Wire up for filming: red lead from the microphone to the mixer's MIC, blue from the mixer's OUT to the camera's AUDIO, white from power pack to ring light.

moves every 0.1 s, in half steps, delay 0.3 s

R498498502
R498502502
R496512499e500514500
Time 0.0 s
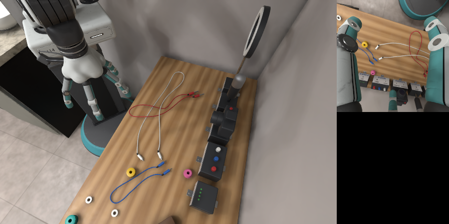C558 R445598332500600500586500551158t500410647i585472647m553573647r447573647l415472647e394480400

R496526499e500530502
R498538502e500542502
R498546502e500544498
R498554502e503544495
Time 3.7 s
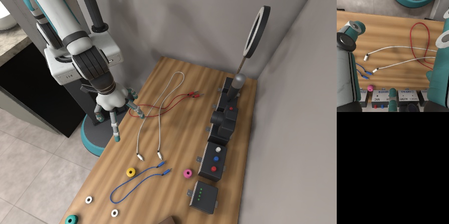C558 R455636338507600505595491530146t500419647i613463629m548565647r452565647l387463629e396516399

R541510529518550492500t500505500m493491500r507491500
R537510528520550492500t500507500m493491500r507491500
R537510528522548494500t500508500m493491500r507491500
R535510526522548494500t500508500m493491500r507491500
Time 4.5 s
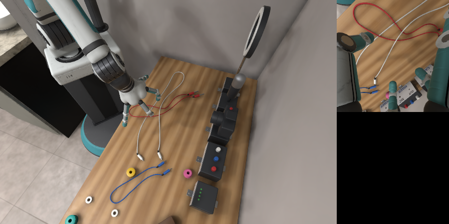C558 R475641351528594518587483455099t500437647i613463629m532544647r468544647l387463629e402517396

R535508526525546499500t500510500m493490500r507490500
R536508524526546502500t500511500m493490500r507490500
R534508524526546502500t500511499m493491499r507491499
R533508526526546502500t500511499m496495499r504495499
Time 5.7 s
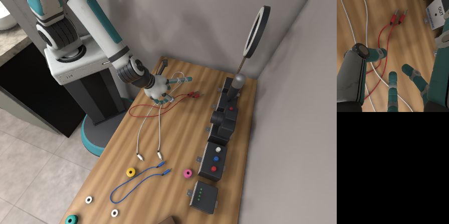C558 R499648368549583526501530405039t500469646i613464629m515521646r485521646l387463629e412521393

R542510532529542506500t500503499i502499498m498498499r502498499l498499498
R546512533531542507500t500502500i503499497m500501500r500501500l497499497
R548514535531542507500i503499497l497499497
R550516535531540507500
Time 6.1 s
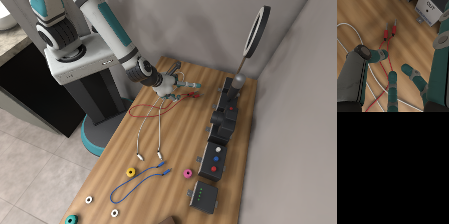C558 R507650373554580527473547416036t500472646i610464632m515520647r485520647l390464632e418524393

R550520535529538506500
R546526533527534508500
R532536523519522508500
R515540514511510506500
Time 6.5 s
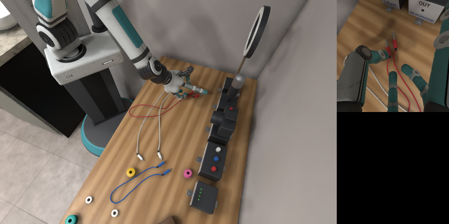C558 R518653381558577528447561442035t500474646i611464631m515521646r485521646l389464631e425527394

R503526505505504503500
hold
hold
R498496502
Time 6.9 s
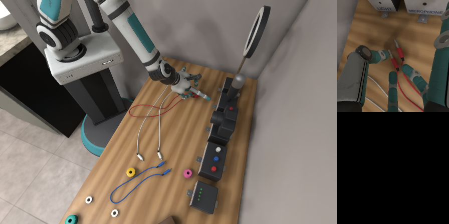C558 R527660386559576528433565465036t500474646i611464631m515521646r485521647l389464631e433533393

hold
hold
hold
R496496501
hold
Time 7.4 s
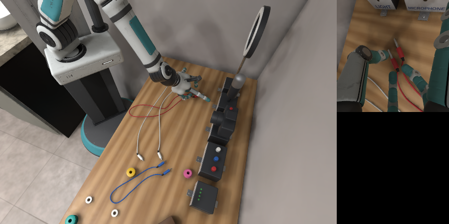C558 R527662387559576529432565467036t500474646i611464631m515521647r485521647l389464631e434533393

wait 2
R493500505
R486506509
R479510514
R476512517
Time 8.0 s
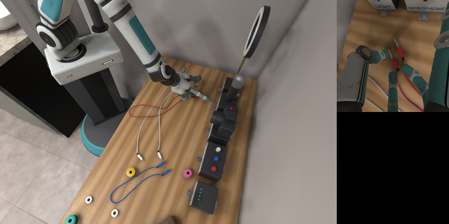C558 R527662387559576529432565467036t500474646i611464631m515521647r485521647l389464631e434533393

R473516519
R473520519
R481524514
R490526508
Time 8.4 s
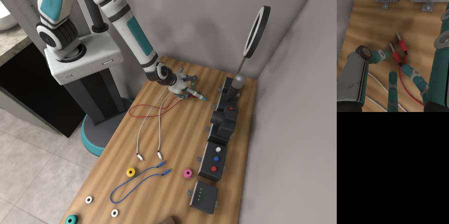C558 R523665390559576529432565467036t500474646i611464631m515521647r485521647l389464631e434533394

R493524503
R496516501
R498508502
hold
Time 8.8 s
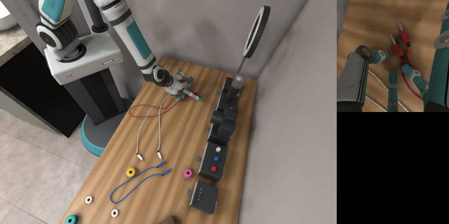C558 R520671393559576529432565467036t500474646i611464631m515521647r485521647l389464631e436534394

hold
R503498497
R508496491m500502501
R515496487r499502501
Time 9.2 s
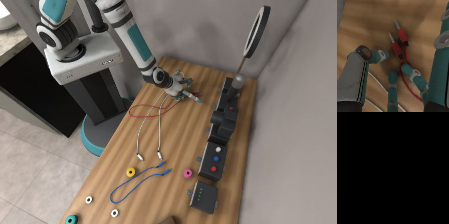C558 R520672392559576529432565467035t500474646i611464631m515520646r485520646l389464631e437536393

R517496487m501502501
R518496494r500501500
R520498500m501501501
R517498506
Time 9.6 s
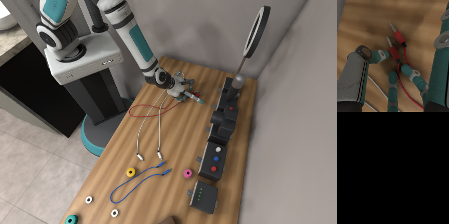C558 R523672391559576529432565467036t500474646i611464631m515521647r485521647l389464631e437536393

R513498507m501501500r500499500
R505500503
R500504502t500501500i502500498m499498500r501499500l499499498
R496504499t500505500m497495500r503496500
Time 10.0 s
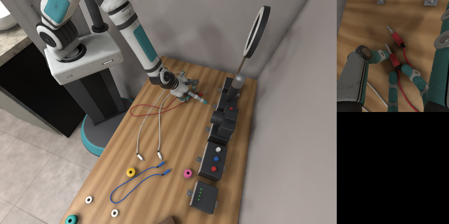C558 R527672391558576529432565467036t500474646i611464631m515521647r485522646l389464631e439538393

R496504499t500508500m495493500r505494500
R496504501t500510500i502499498m493492500r506493500
R498504502t500511500m493492500r507492500
R498504502t500502499i502499498m498498499r502498499l496499497
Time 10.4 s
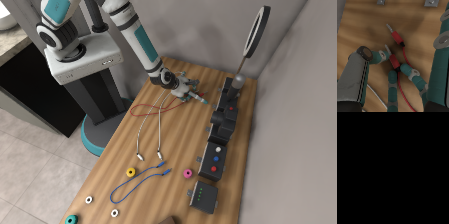C558 R527672390559576529432565467029t500477646i611464631m514518647r486518646l391464632e440538393

Rt500504498i499500501m496497498r503497498l499500499
R498494500t500504498i497501503m495497498r504497498l501501501
R498484500i495501504l504502503
R498474500i495501504l506502505
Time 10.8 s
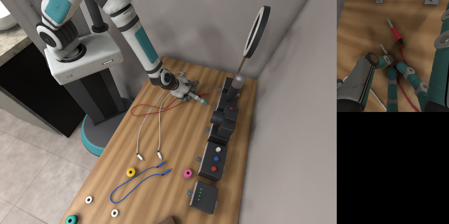C558 R527674391559576529432565467013t500486646i611464631m510510647r490511646l390464632e440539392

R498468502m496498498l506502505
R498468502i496501503l506502505
R498470502l504501502
R498476500i497501502l501500500
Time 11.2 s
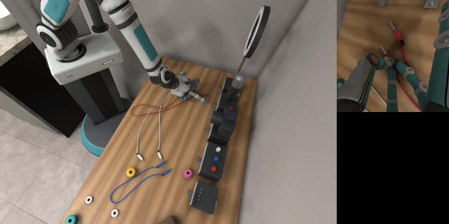C558 R527671390559576529432565467008t500490644i606465635m509508647r490510646l394466635e439538393

R498484500i498501502l500500499
Ri498501501l503501502
Ri498501501
Ri500500499
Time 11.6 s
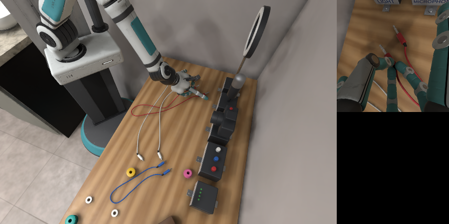C558 R527665391559576529432565467007t500491644i602466638m509508646r490509646l399467638e436534394

Ri498501501
Ri497501502
R493492492500502500500
R488480471500506500500
R481472447500512500500
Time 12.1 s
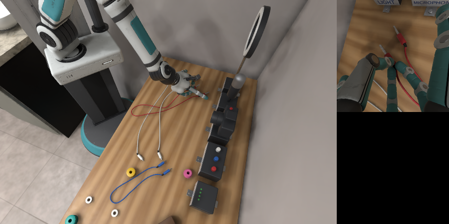C558 R527665390559576529432565467007t500491644i601467639m509508646r490509646l402468641e435534394

R475474425500518498500
R472478410500524498500
R467484399500528500500
R466488392498532500500
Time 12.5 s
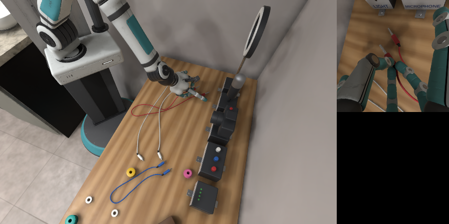C558 R526662386559576527431565469007t500491644i598468641m509508646r490509646l402468641e432532393

R464492390498534500500
R464496390500536500500
R466500390500540500500
R464504390498542500500
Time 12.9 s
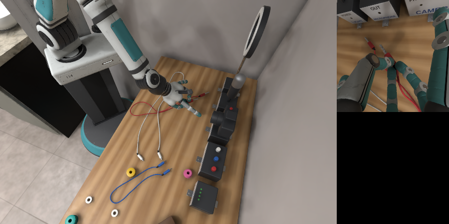C558 R519658363565575514426566485007t500491644i598468641m509508646r490509646l402468641e426530388

R464506392498542500500
R464506390498542500500
R467508388498542500500
R474512394498538500500
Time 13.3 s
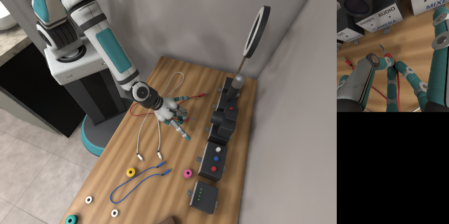C558 R512658338566575495425566506007t500491644i598468641m509508646r490509646l402468641e423531381

R486516403498532500500
R505518421498524500500
R523518450498514500500
R528514475498508500500
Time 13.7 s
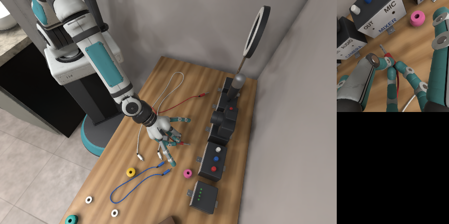C558 R506660317562575477430566526007t500491644i598468641m509508646r490509646l402468641e422534375

R516504491
hold
R498496502
hold
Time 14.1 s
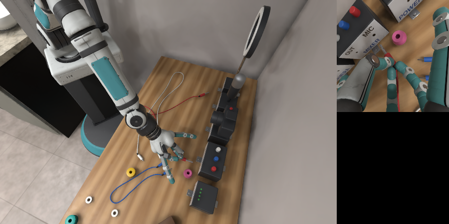C558 R509665301558575468434567536007t500491644i598468641m509508646r490509646l402468641e427541369

hold
R505500497500498500500
R512502492500496500500
R516500491500496500500
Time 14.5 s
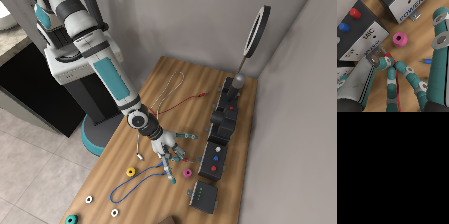C558 R510665301558574467435567536007t500491644i598468641m509508646r490509646l402468641e427541369

R518498492500496500500
R516496493
R511498496
R509496498498500498500
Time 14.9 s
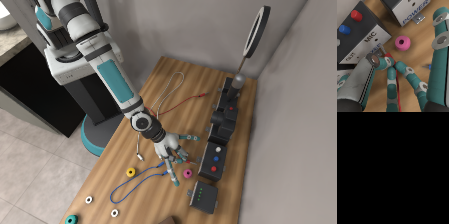C558 R512666300558575468434567534007t500491644i598468641m509508646r490509646l402468641e428543368

R506496499
R504498501497496493500
R504498501496492489500
R502498500496492489500
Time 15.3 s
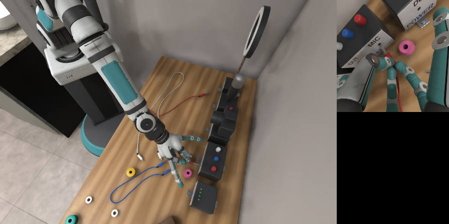C558 R516666299559574469434567533007t500491644i598468641m509508646r490509646l402468641e429544368

hold
hold
hold
hold
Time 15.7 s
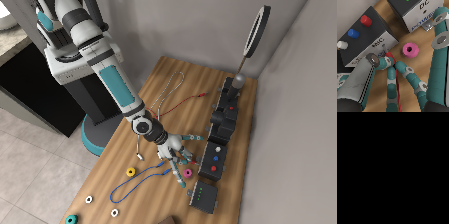C558 R517666299565570470436571529007t500491644i598468641m509508646r490509646l402468641e429545366

R504496499t500503498i499500500m494497497r506496497l501500500
R511496494t500505497i496501502m493496496r507494496l503501502
R516496493t500505497i495502503m493496496l504502502
R516494493498500498500i495502503r507495496l505502503
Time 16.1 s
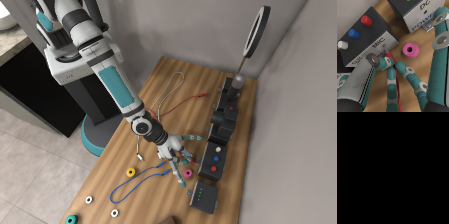C558 R517666299565570470437572529007t500491644i597468641m509507646r490509646l402468641e429545366

R513494497494498489500t500500501m494498497r506497497
R506494501493496478500t500497502i501500499m496499499r504499498l499500500
R500494502490496471500i505498497l496498497
R498498500485494466500t500498501i507498496m495498498r504498498l494498496
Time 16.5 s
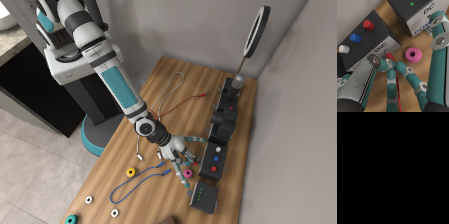C558 R520665298565570470437572529003t500495642i593470643m509507645r491508646l406470643e431547366

R500502498483494466500i506498497l495498497
R507500495486496468500i504499498m494496497r505497498l496499498
R513498495489496475500
R520494492493498484500i501500499l499500499
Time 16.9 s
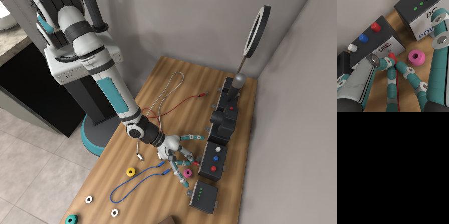C558 R520665298579552467453586520007t500492644i597469641m510510647r490510646l403469641e430549363

R525492489
R528490492
R526490493
R520490494
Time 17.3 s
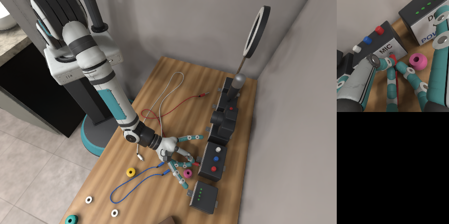C558 R521666297586539466464592515007t500492644i600468639m510509647r490509647l401468640e431555359

R520488494
Rl499500500
hold
hold
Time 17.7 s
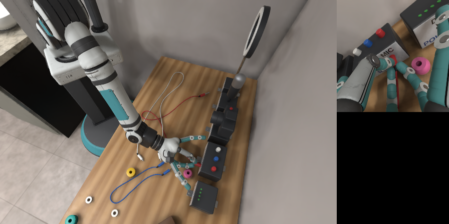C558 R523666297585539466464592515008t500492644i600468639m510510647r490509647l400468639e432555359

hold
R515492497t500499501i502499499m495497498r505498498l499499499
R508492500t500493502i507498495m498502499r501503499l494498495
R502492500t500488503i511496492m502506500r498507500l489496491
R498492502t500488502i510496492m502507500r497508500l489496491
R491490504m503507500r497507501
R484486507i503499497m502506500
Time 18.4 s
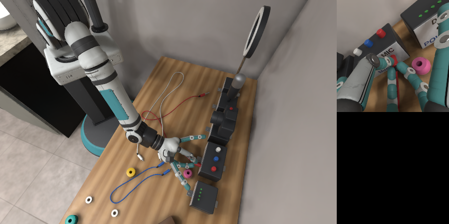C558 R523665297586539466464592515012t500488645i604466636m511511647r490511646l396466637e432555359

R477476509m501503500r499502500
R476468509m500501500
R472462506i502500498m500499500
R471462502i503499497r500499500
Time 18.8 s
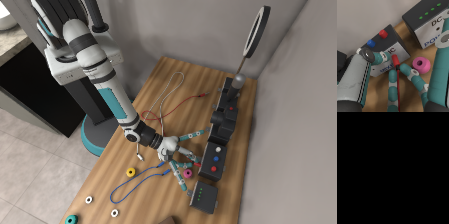C558 R521663298586538466465593514028t500479647i612463630m513519646r487518647l387463629e431554360

R480474500
hold
hold
R500496500
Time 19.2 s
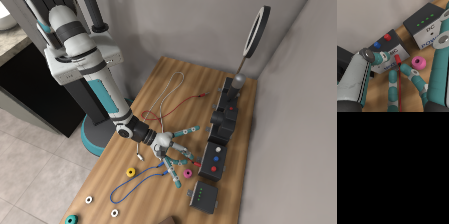C558 R516657298586538466465593514029t500478647i611464631m513518646r487518646l387463629e427547362

R497496505t500498500m501501500r499502500
R487496524500496502500t500496500m502503500r498504500
R479498549499492504500t500496500
R480498575501488506500
